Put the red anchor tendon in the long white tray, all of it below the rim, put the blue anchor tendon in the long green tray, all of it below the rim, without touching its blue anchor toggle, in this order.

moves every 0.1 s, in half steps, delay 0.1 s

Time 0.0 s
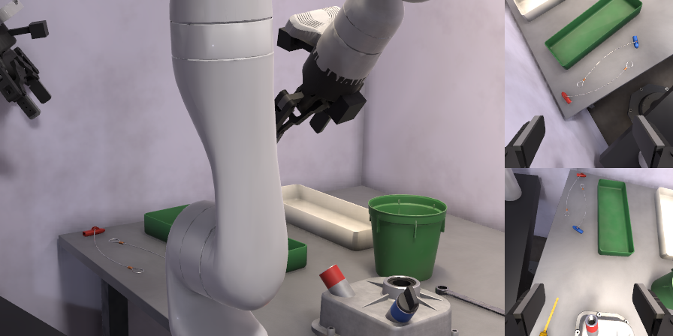C513 R514553529463574557575487565086e490460437 L410556602555582513503513401085e404469527

hold
R489502510498502501500
R473504525496504500497 L499500498
R458508540493506499500 L496498497
R452508550492508497500 L496498497
R445510555492510497497 L495498496
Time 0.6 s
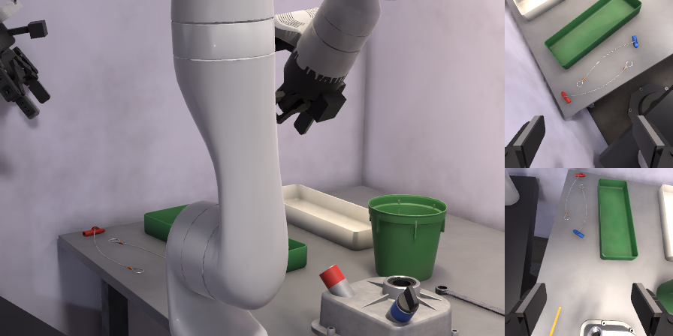C513 R508554534465576555577490563083e490460436 L410556601556582513503513401085e405469526

R446510553492510497500 L495496494
R449512549493508499500 L495496494
R451510548493508499500 L493498495
R452512547494508497500 L493498495
R451514545494508497500 L493496495
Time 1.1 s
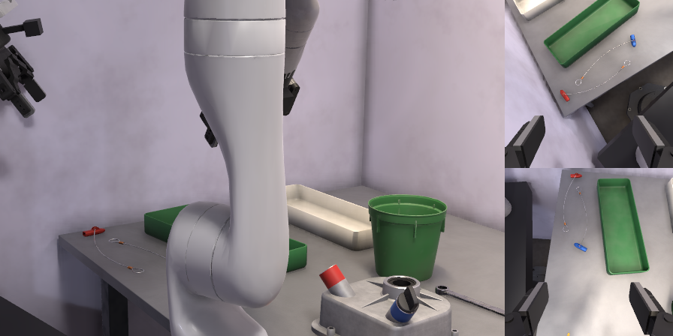C513 R493558550470581550582495557080e494460441 L408555600555582513503513401085e405469526

R454516546493510499496 L495496494
R452516547495510498500e510502545 L494496492
R451516548495508498500e499504550 L491496491
R449518549495508498500e494506557 L489496492
R448522552492510497500e484508565 L491494491
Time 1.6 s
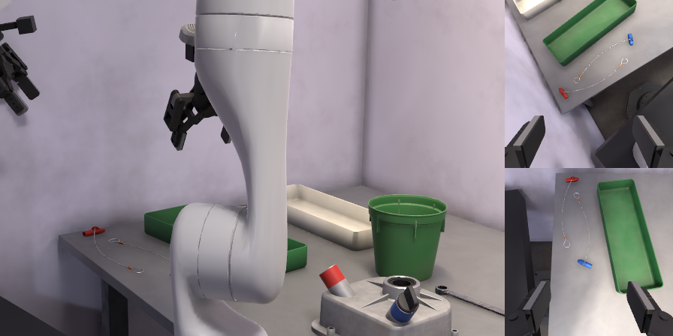C513 R481562561475584548586497551076e498461452 L406554598555582513503514401085e406470525

R443526555492510497497e472512571 L491494491
R439528561492510497500e463516576 L491496491
R439530561492512497500e457522578 L490496489
R436532563492512497500 L490494489
R432536565491512496500 L491494491
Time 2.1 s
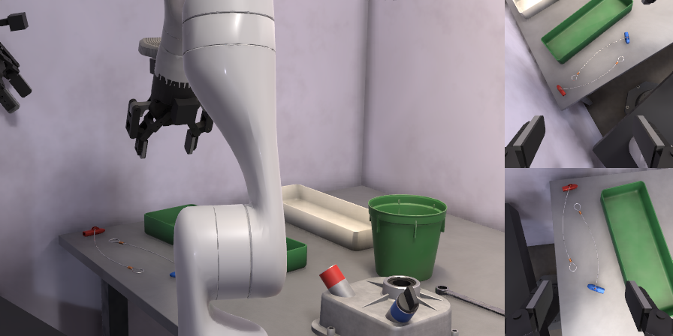C513 R463570579481589542591500542073e490465473 L403552595555582513503514401085e406470524

R433538566491512496500 L492496493
R435538565492512497500 L493496495
R446534557494512497500 L495498496
R459526542496508497500 L496498497
R473514525499504498500
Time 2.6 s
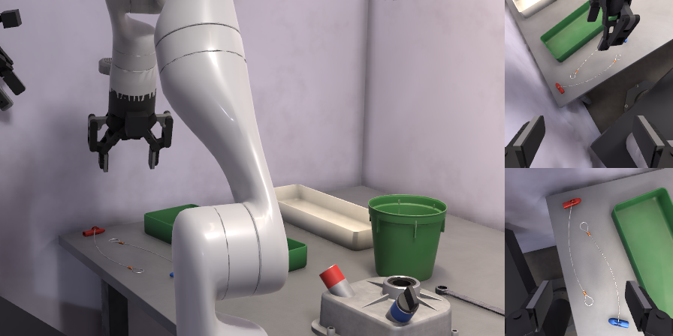C513 R448579595488593536595500532073e475476495 L402551594555582513503514401085e407471524

R490506512500502500500
hold
R503498501
hold
R496508505500500500460
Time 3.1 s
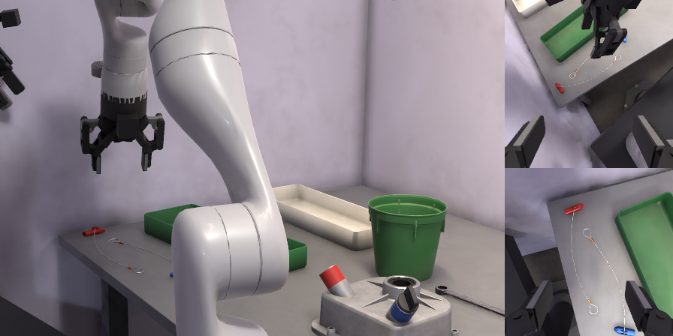C513 R444581598489593536595500530073e472479499 L401551593555582513503513401085e406470524

R486520516500500500460
R474540527500500500460
R463554537
R458562544503500501460
R453568549503500501468
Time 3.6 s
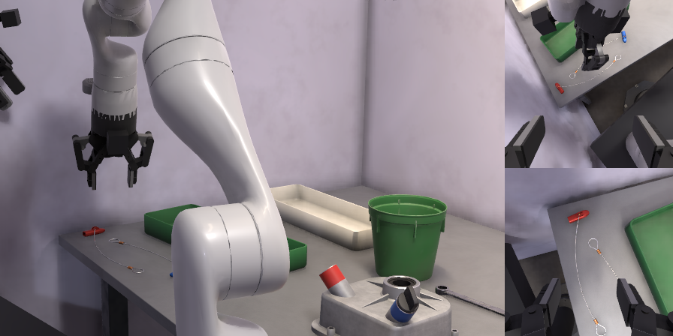C513 R438591605489593535595500530051e468485505 L401551593555582513503513401085e406470524

R457570547
R464572539
R478568527
R490558512
R496544502
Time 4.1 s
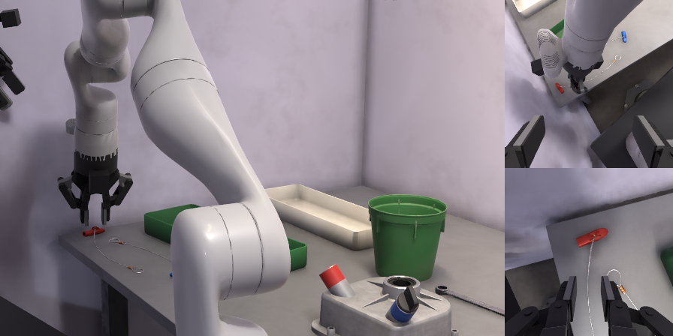C513 R428610615489593536595500530026e460502518 L401551593555582513503513401085e406470524

R499530498503500501500
R500520500
R502518499
R502514499
R500508500
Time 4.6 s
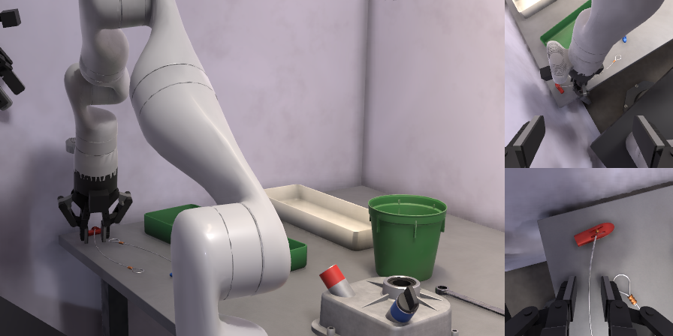C513 R428617615489592537595500530026e459505521 L401551593556582513503513401085e406470524

hold
hold
R500504500500500500490
R500504500500500500490
R500504500500500500490
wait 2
R499504498499500498480
hold
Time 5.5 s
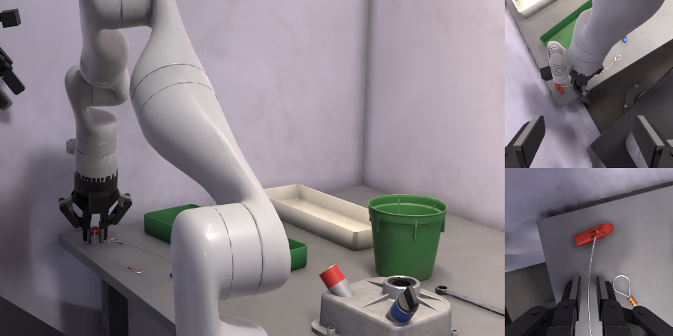C513 R428617616488592537595500530016e459505521 L401551593556582513503513401085e406470524

hold
hold
hold
R507504501500500500500
hold
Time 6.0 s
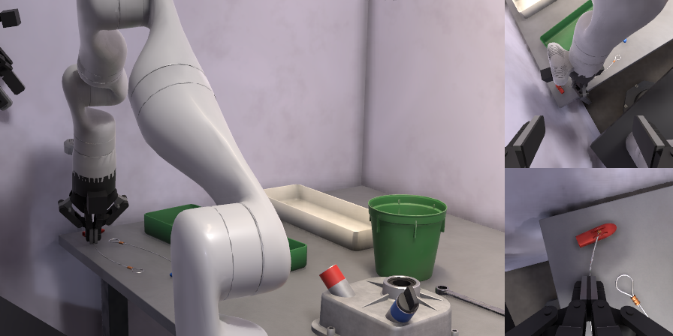C513 R428617615489592537595500530000e458505520 L401551593556582513503513401085e406470524

R505502502
R503490501e495498496
R503472501e497490490
R497448504e502480486
R496432505
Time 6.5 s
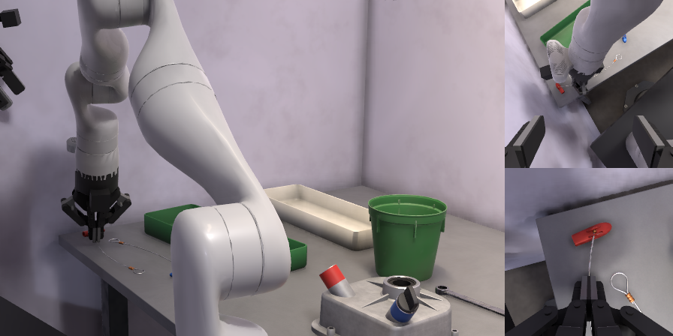C513 R429615615489592537595500530000e459504520 L401551593556582513503513401085e406470524

R497422508
R497410511
R498400514
R501402515
R509408513
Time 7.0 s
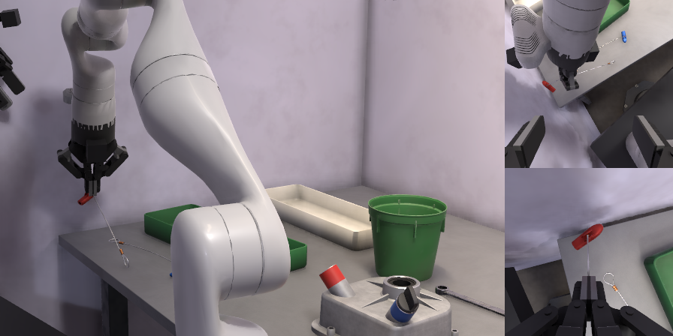C513 R427592618488592537595500530000e461498516 L401551593556582513503513401085e406470524

R514412511
R514430509
R510454506
R504480503
hold
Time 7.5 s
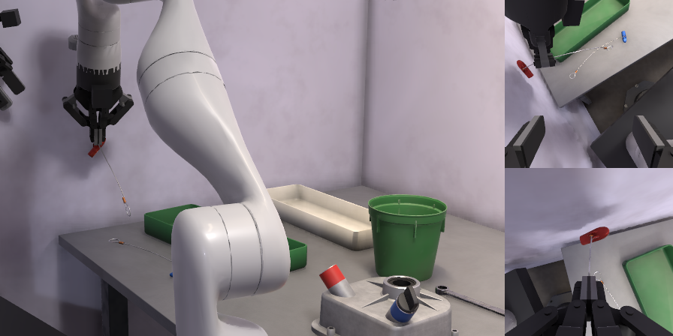C513 R430571620489592537595500530000e464497516 L401551593555582513503513401085e406470524

R498502501
hold
hold
hold
hold
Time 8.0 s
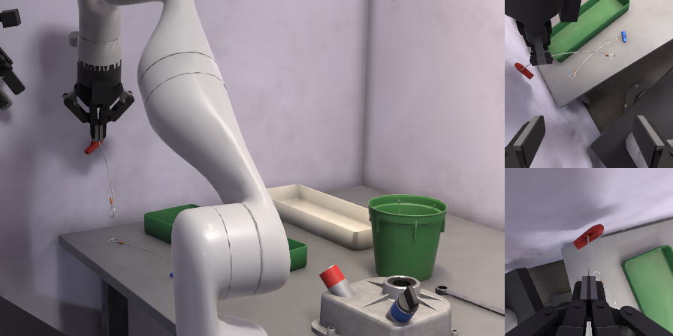C513 R431570620489592537595500530000e464497516 L401551593556582513503513401085e406470524

hold
hold
hold
hold
hold
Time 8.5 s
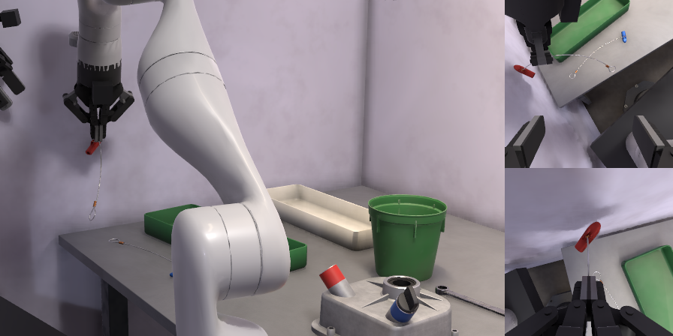C513 R430570620489592537595500530000e464497516 L401551593556582513503513401085e406470524

hold
hold
hold
hold
hold
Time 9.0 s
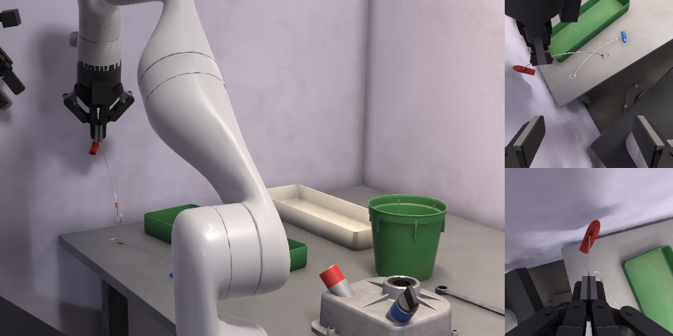C513 R430570620489592537595500530000e464497516 L401551593556582513503513401085e406470524

hold
hold
hold
hold
hold
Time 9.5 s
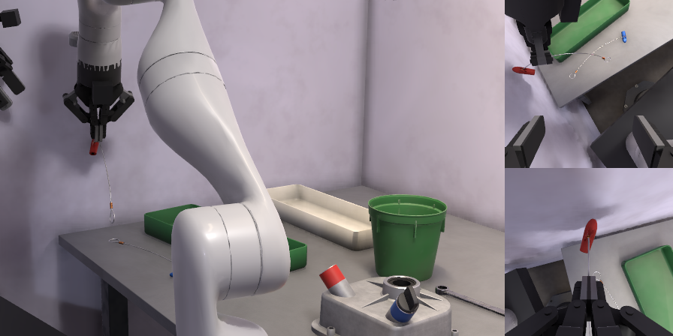C513 R430570620489592537595500530000e464497516 L401551593556582513503513401085e406470524

hold
hold
hold
hold
hold
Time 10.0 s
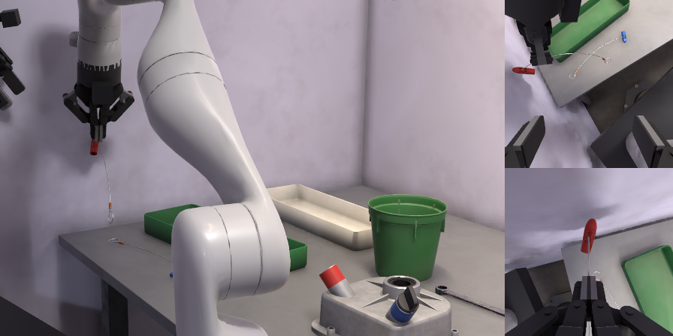C513 R430570620489592537595500530000e464497516 L401551593556582513503513401085e406470524

hold
hold
hold
hold
hold
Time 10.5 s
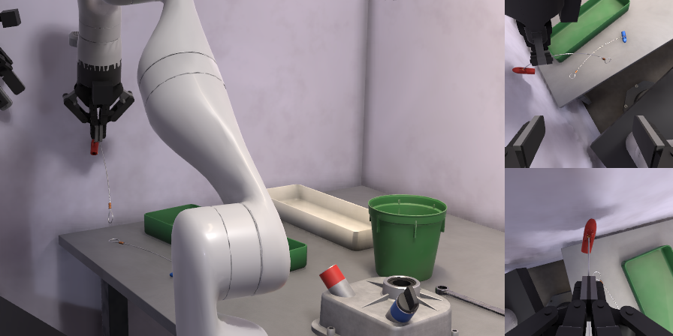C513 R430570620489592537595500530000e464497516 L401551593556582513503513401085e406470524

hold
hold
hold
hold
hold
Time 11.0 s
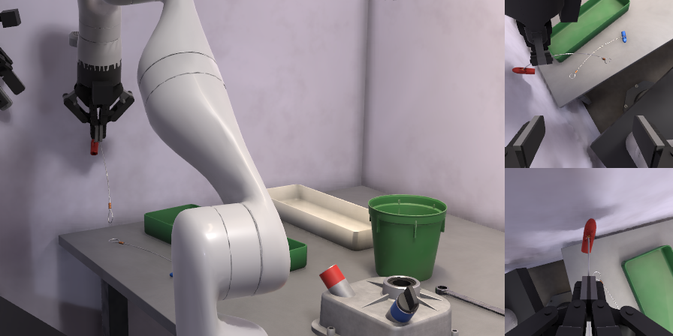C513 R430570620489592537595500530000e464497516 L401551593556582513503513401085e406470524

R521498505502498499500
R542498512
R568496519504498500500
R580496519506494499500
R593492524508494498500
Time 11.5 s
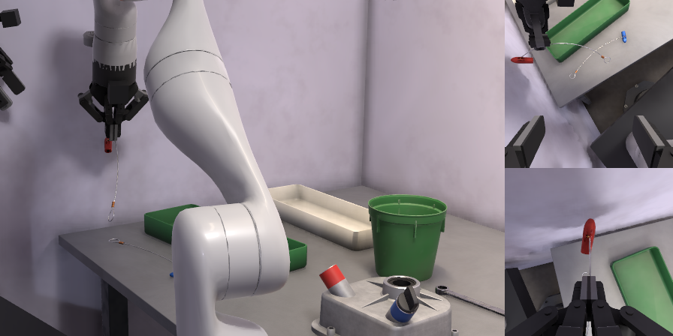C513 R439570623489592539595498531000e468495516 L401551594556582513503513401085e406470524

R601494526508494498500
R604494527508494498500
R602494528508494498500
R600494527508494498500
R601496526508494498500
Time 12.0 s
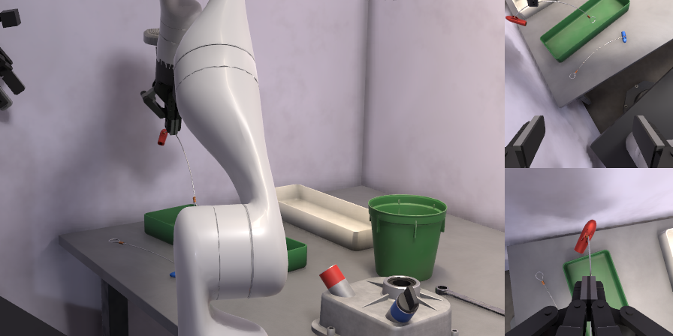C513 R464568629489589544593494536000e484491516 L401551593556582513503513401085e406470524

R604496527508494498500e552506509
R604496527507494496500
R601496526508494498500
R601494526508494498500
R604494527508494498500
